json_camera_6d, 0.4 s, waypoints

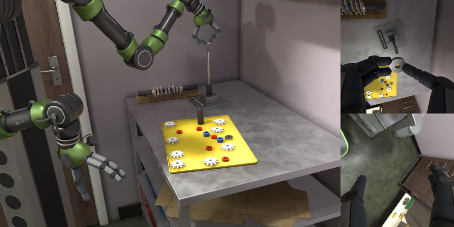R -187 199 924, 60 79 14, 74 -48 -48, 126, tips 0 -75 146, 12 74 147, -12 74 147. L 175 -330 1579, 21 90 39, 98 -20 -6, 19, tips 0 18 129, 12 -18 131, -12 -18 130. Base. Camera 1435, -7 -92 -39
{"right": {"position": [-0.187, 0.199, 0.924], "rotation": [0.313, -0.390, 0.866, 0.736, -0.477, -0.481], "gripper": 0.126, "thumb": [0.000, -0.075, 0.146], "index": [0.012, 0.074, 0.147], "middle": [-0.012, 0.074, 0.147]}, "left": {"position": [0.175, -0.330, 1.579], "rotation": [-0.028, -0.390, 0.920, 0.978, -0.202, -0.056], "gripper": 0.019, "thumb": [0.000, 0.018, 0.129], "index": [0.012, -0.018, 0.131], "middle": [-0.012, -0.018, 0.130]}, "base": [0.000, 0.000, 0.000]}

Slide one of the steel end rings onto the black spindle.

{"right": {"position": [-0.187, 0.199, 0.924], "rotation": [0.313, -0.391, 0.866, 0.735, -0.477, -0.481], "gripper": 0.126, "thumb": [0.000, -0.075, 0.146], "index": [0.012, 0.074, 0.147], "middle": [-0.012, 0.074, 0.147]}, "left": {"position": [0.177, -0.319, 1.599], "rotation": [-0.028, -0.390, 0.920, 0.978, -0.202, -0.056], "gripper": 0.004, "thumb": [0.000, 0.011, 0.125], "index": [0.012, -0.012, 0.128], "middle": [-0.012, -0.012, 0.128]}, "base": [0.000, 0.000, 0.000]}
